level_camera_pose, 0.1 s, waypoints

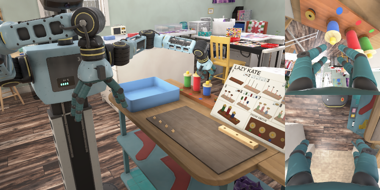R -128 254 557, 0 100 0, 85 0 53, 112, tips 19 -66 131, 19 66 131, -19 66 131, -19 -66 131. L 369 415 1305, 34 82 47, -81 0 58, 27, tips 19 21 132, 19 -22 131, -19 -22 131, -19 21 131. Base. Camera 1408, -2 37 93, 100 5 0
R468564389500600500585500553112t500500500i500500500m500500500r500500500 L592604576534582547419500558027t500500500i500500500m500500500r500500500 B500500500

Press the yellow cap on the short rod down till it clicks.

L585596566534582547419500558053t500517500i500484500m500484500r500517500
